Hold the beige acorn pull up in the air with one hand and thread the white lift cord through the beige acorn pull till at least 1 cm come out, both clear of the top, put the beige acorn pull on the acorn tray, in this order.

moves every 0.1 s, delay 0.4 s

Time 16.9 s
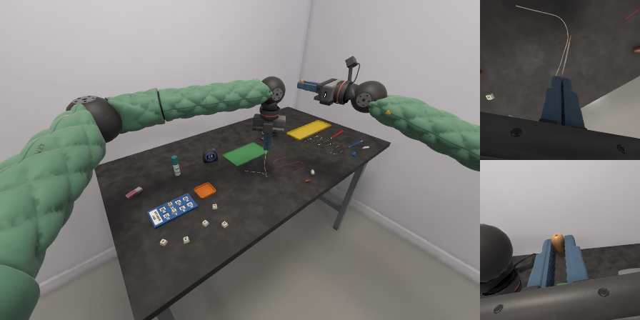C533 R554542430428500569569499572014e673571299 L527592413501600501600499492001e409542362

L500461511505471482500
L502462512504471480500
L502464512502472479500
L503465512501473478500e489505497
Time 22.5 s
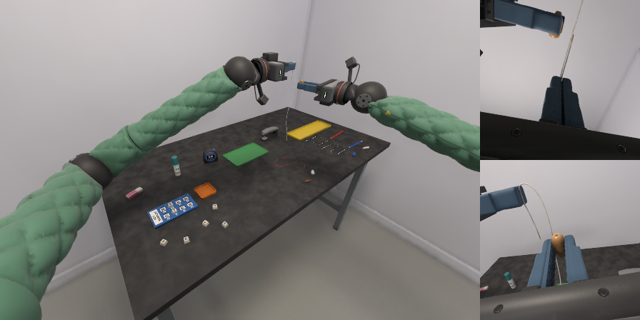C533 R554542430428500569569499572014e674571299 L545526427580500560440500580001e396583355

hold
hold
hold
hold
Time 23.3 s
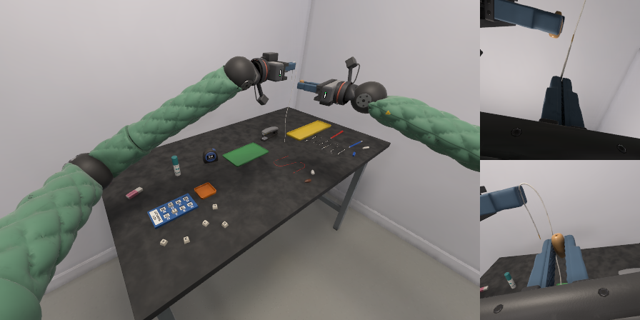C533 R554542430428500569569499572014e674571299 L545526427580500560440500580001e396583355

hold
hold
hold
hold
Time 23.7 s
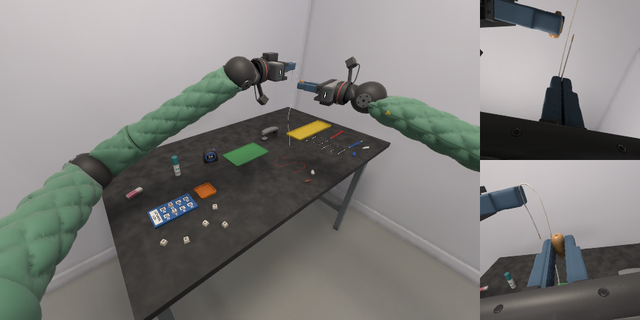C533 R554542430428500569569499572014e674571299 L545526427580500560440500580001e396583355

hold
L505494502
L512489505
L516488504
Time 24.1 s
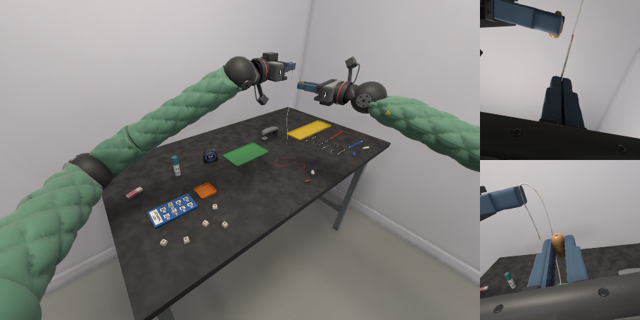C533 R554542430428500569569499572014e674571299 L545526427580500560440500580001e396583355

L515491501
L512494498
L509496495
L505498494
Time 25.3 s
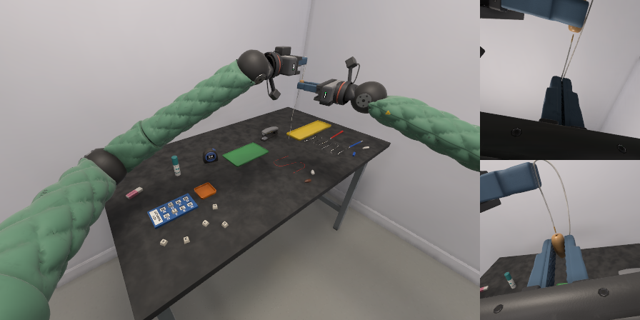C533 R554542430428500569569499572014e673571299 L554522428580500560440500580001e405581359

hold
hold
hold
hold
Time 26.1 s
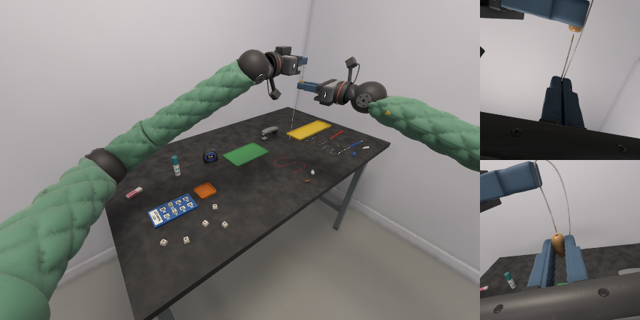C533 R554542430428500569569499572014e673571299 L555522428580500560440500580001e405581359

hold
hold
hold
hold
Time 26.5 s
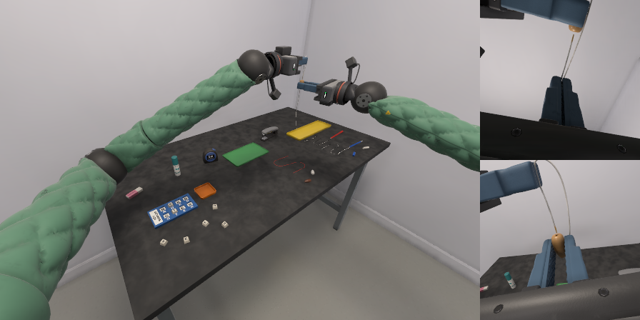C533 R554542430428500569569499572014e673571299 L555522428580500560440500580001e405581359

hold
hold
hold
hold
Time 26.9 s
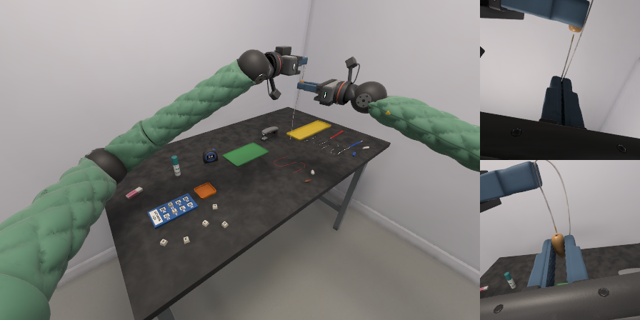C533 R554542430428500569569499572014e673571299 L555522428580500560440500580001e405581359

hold
hold
hold
hold
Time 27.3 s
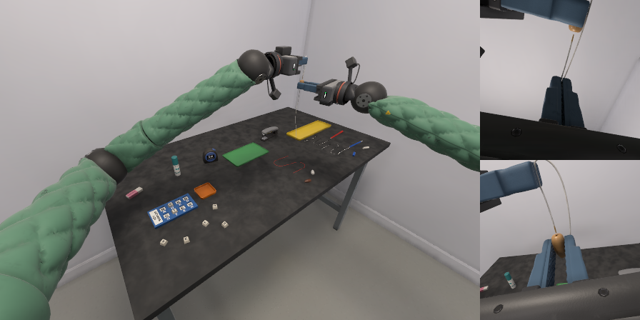C533 R554542430428500569569499572014e673571299 L555522428580500560440500580001e405581359

hold
hold
hold
hold
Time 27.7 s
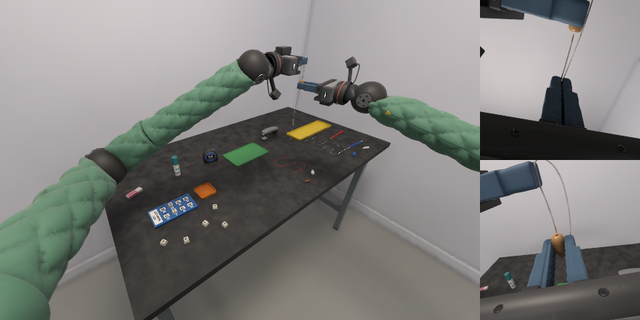C533 R554542430428500569569499572014e673571299 L555522428580500560440500580001e405581359

hold
hold
hold
hold
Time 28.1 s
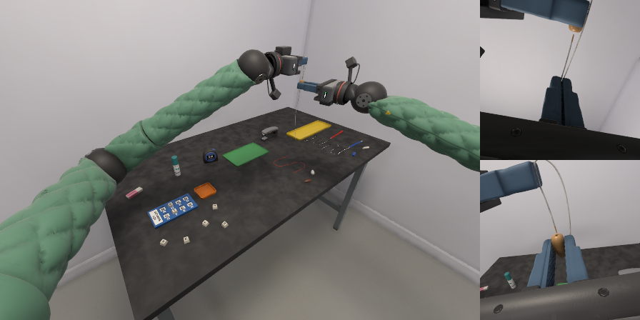C533 R554542430428500569569499572014e673571299 L555522428580500560440500580001e405581359

hold
hold
hold
hold
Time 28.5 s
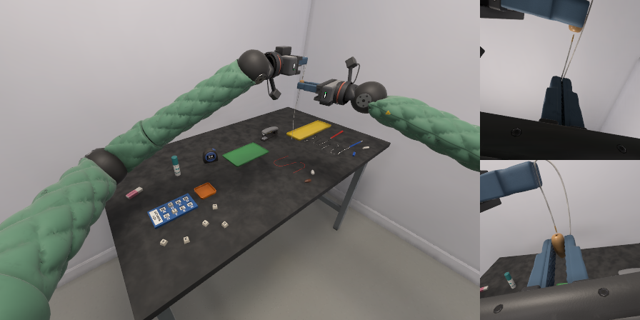C533 R554542430428500569569499572014e673571299 L555522428580500560440500580001e405581359

hold
hold
hold
hold
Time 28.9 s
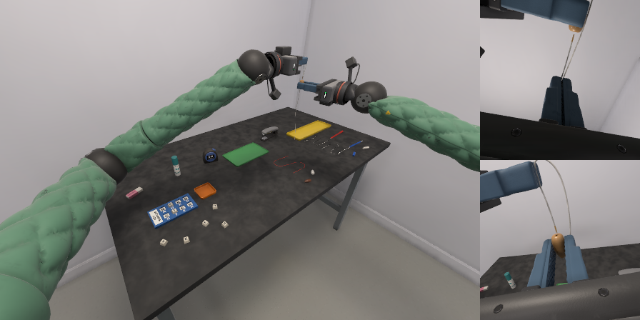C533 R554542430428500569569499572014e673571299 L555522428580500560440500580001e405581359

hold
hold
hold
hold
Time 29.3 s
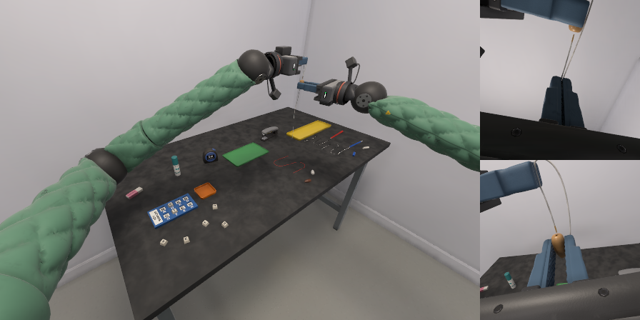C533 R554542430428500569569499572014e673571299 L555522428580500560440500580001e405581359

hold
hold
hold
hold
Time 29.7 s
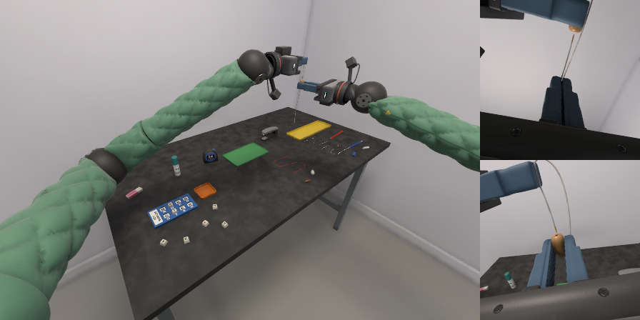C533 R554542430428500569569499572014e673571299 L555522428580500560440500580001e405581359

hold
hold
hold
hold
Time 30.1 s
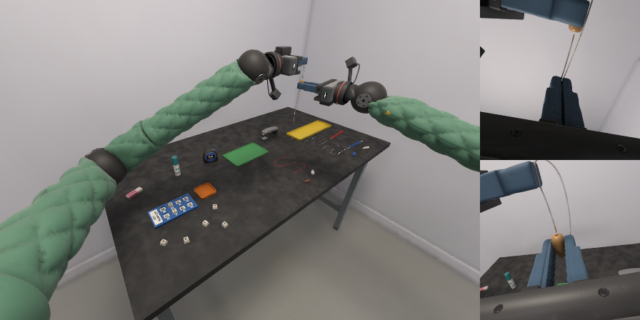C533 R554542430428500569569499572014e673571299 L555522428580500560440500580001e405581359

hold
hold
hold
hold
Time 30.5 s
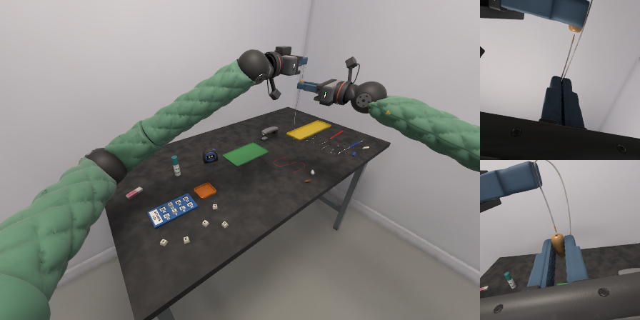C533 R554542430428500569569499572014e673571299 L555522428580500560440500580001e405581359

hold
hold
hold
hold
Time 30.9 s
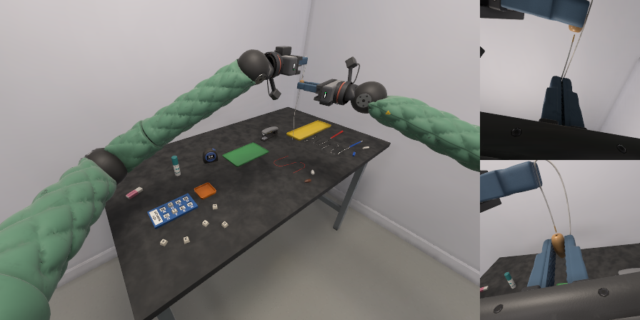C533 R554542430428500569569499572014e673571299 L555522428580500560440500580001e405581359

hold
hold
hold
hold
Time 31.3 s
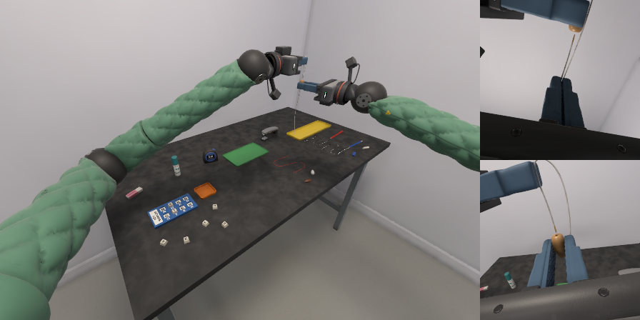C533 R554542430428500569569499572014e673571299 L555522428580500560440500580001e405581359

hold
L499498498
L499498497
hold
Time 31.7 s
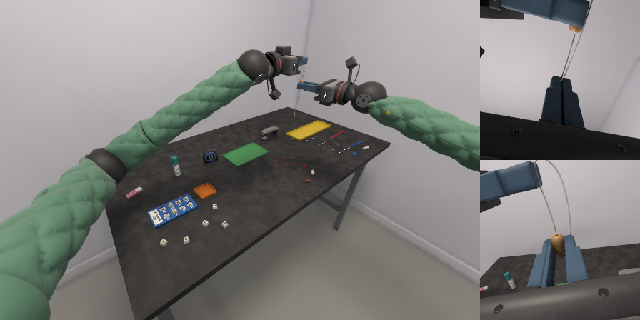C533 R554542430428500569569499572014e673571299 L555522428580500560440500580001e405581359

hold
hold
hold
hold
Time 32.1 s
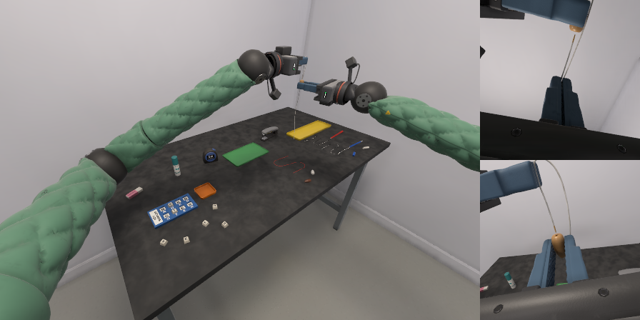C533 R554542430428500569569499572014e673571299 L555522428580500560440500580001e405581359

hold
L499499499
L500500499
L500502499
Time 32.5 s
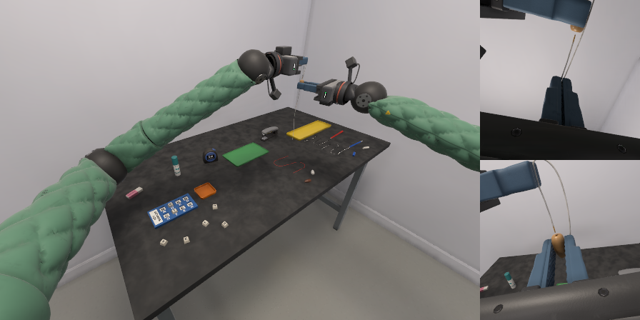C533 R554542430428500569569499572014e673571299 L555522428580500560440500580001e405581359

L499502498
L499502498
L499502498
L499502499
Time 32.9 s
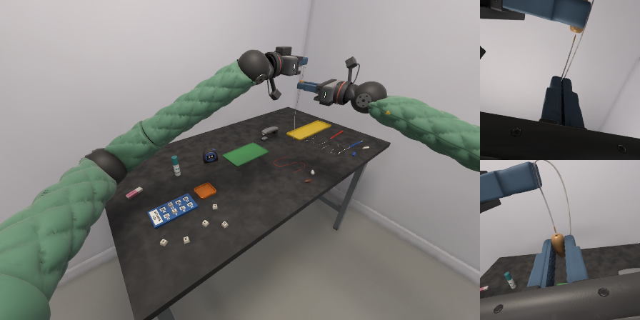C533 R554542430428500569569499572014e673571299 L555522428580500560440500580001e405581359

hold
hold
hold
hold
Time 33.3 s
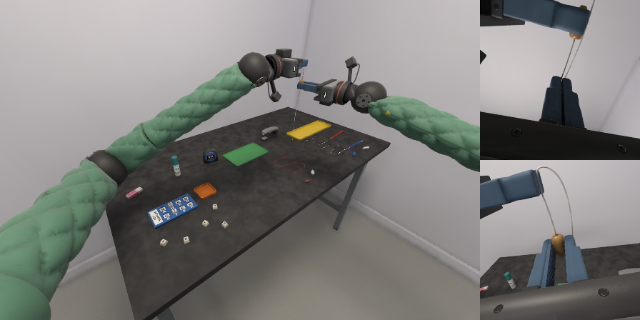C533 R554542430428500569569499572014e673571299 L555524428580500560440500580001e405583359

hold
hold
hold
hold
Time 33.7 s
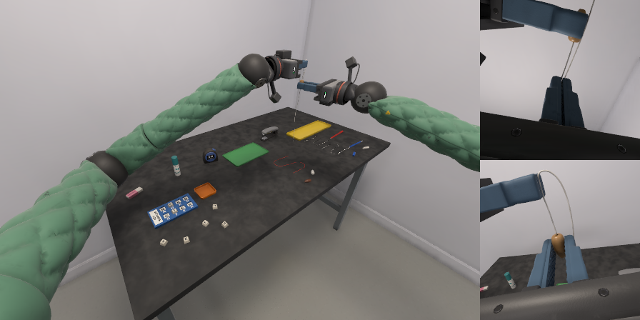C533 R554542430428500569569499572014e673571299 L555524428580500560440500580001e405583358

hold
hold
L499501499
L499506499
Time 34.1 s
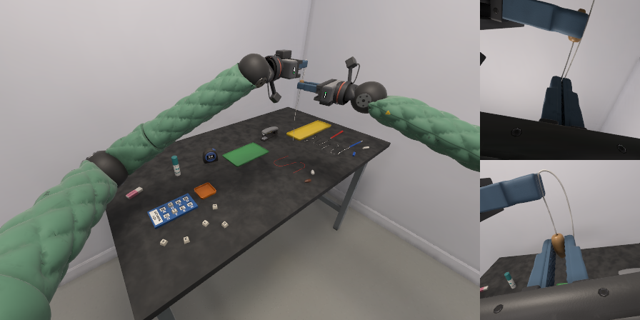C533 R554542430428500569569499572014e673571299 L555524428580500560440500580001e405583358

L499511499
L499513500
L499514500
L499515500e500509498
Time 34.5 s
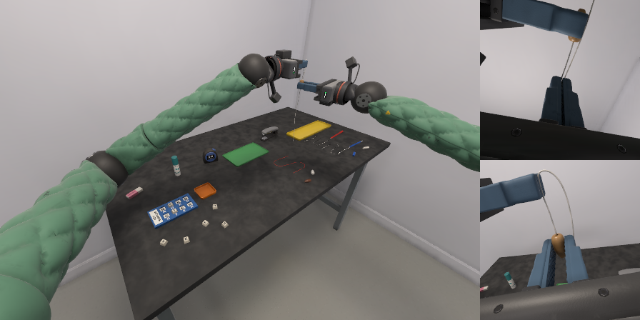C533 R554542430428500569569499572014e673571299 L555525428580500560440500580001e405584358

L499512500
L499508500
L499504499
hold
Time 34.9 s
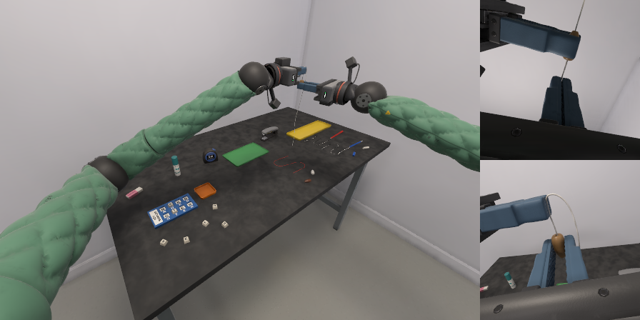C533 R554542430428500569569499572014e673571299 L555531428580500560440500580001e405588357

hold
hold
hold
hold
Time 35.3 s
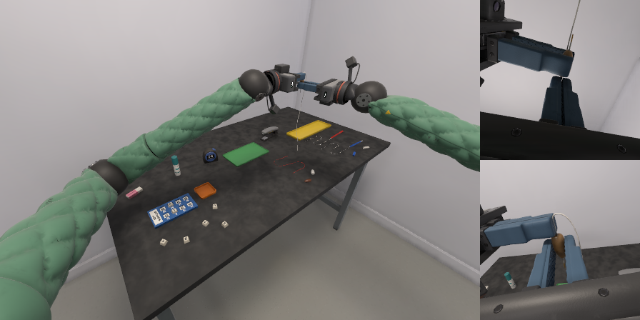C533 R554541430428500569569499572014e673571299 L555534429580500560440500580001e404589357

hold
hold
hold
hold
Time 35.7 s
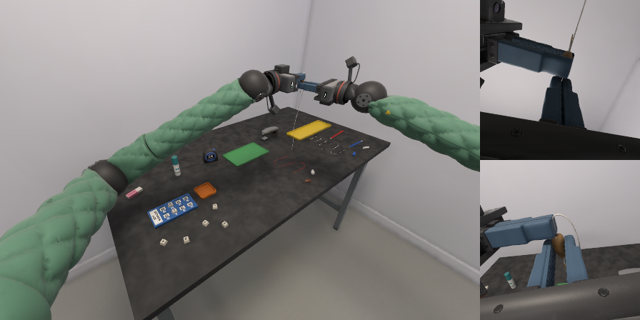C533 R554541430428500569569499572014e673571299 L555534429580500560440500580001e404589357

hold
hold
hold
hold
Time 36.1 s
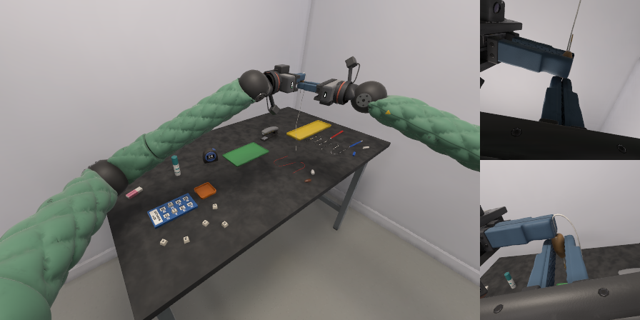C533 R554542430428500569569499572014e673571299 L555534429580500560440500580001e404589357

hold
hold
hold
hold
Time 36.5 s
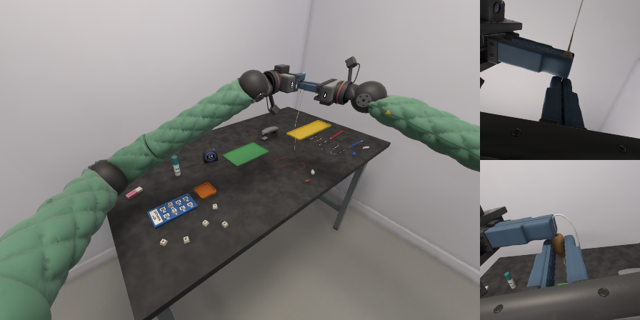C533 R554541430428500569569499572014e673571299 L555534429580500560440500580001e404589357

hold
hold
hold
hold
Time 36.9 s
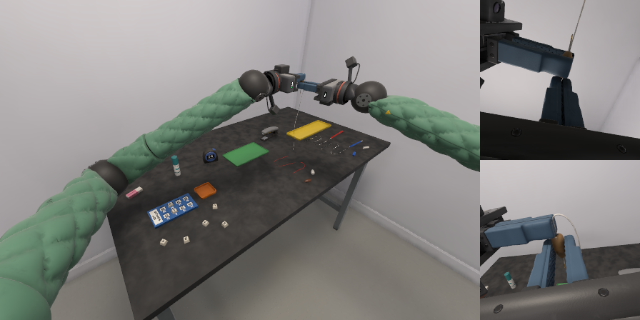C533 R554541430428500569569499572014e673571299 L555534429580500560440500580001e404589357

hold
hold
hold
hold
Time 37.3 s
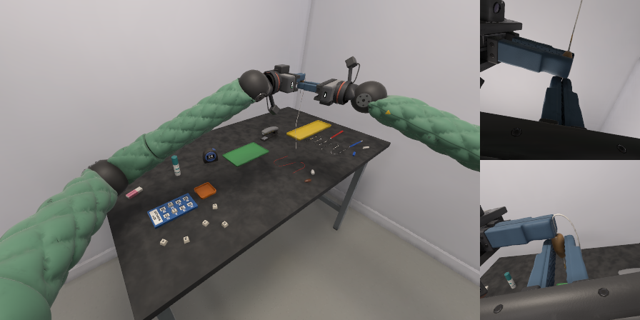C533 R554541430428500569569499572014e673571299 L555534429580500560440500580001e404589357

hold
hold
hold
hold
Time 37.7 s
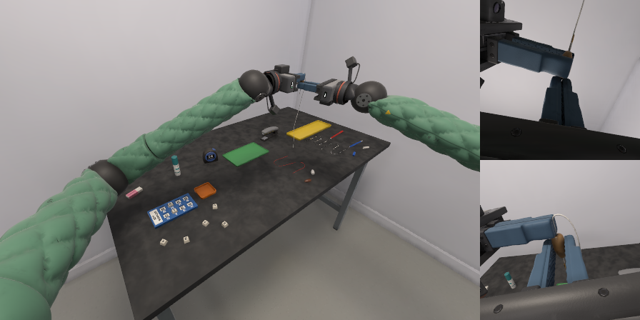C533 R554541430428500569569499572014e673571299 L555534429580500560440500580001e404589357

hold
hold
hold
hold
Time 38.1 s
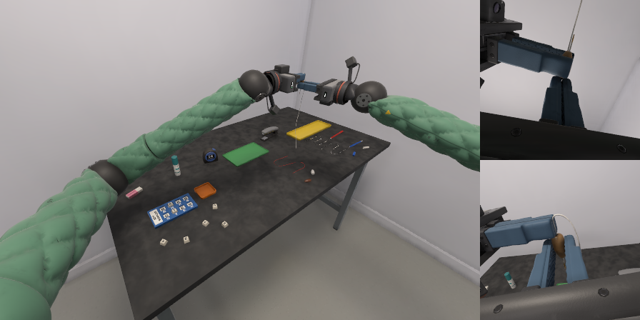C533 R554541430428500569569499572014e673571299 L555534429580500560440500580001e404589357

hold
hold
L499498499500500500515
hold
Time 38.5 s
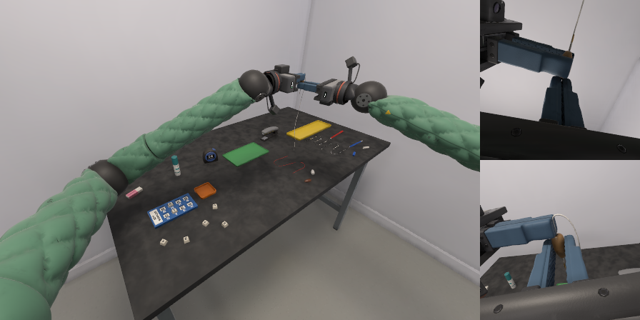C533 R554541430428500569569499572014e673571299 L555534429580500560440500580001e404589357

hold
hold
L498498498
R493499503 L493496494
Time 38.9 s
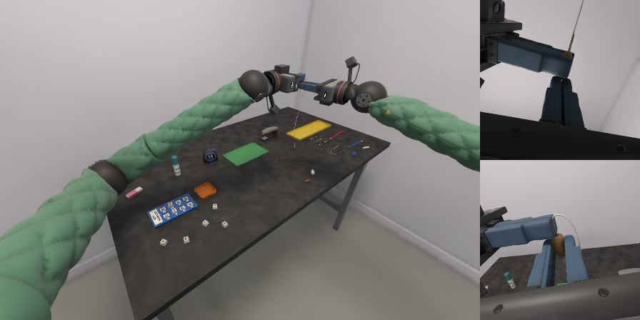C533 R554541430428500569569499572014e673571299 L555534429580500560440500580001e404589357

R486500509 L486493489
R477504516498500497500 L478484484
R473509521495500494500 L472473480
R473513521491501491500 L474462480
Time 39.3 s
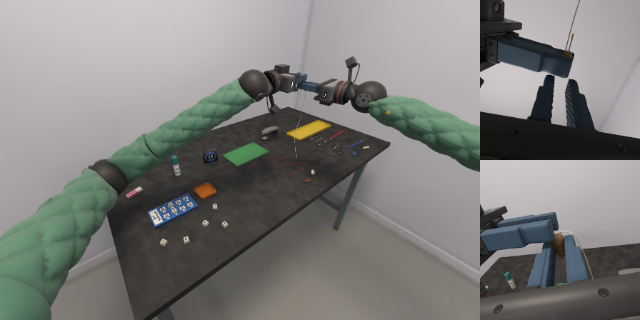C533 R554542430428500569569499572014e673571299 L555534429580500560440500580015e404589357

R475517518488501488500e476484531 L478456483
R479520515487501486500 L487460488
R480522515486500485500 L492467492
R479526515485500485500 L496480495e499487502
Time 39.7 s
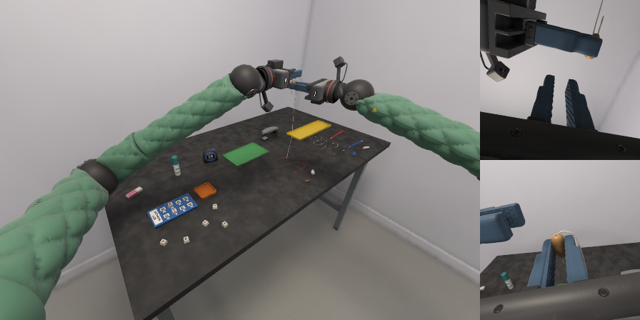C534 R545545438427507569569499573014e665570309 L546527422580500560440500580015e395584355

R480526515486500485500 Le500494501
R480528514487500486500
R481530513487501486500
R482532512486501485500
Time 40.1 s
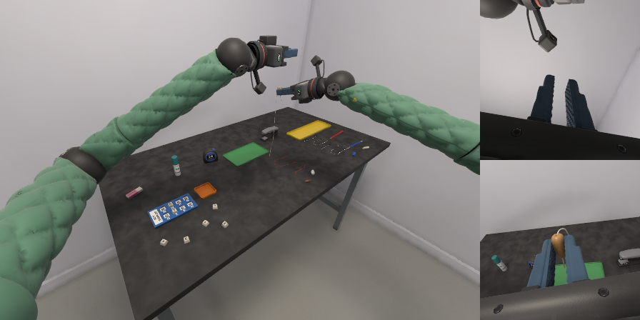C533 R538553444431529566569499573014e660564317 L542514419580500560440500580015e393577356

R483532511486500485500
R483533511487500485500 L499498498
R484536511487500485500
R485535511487501486500
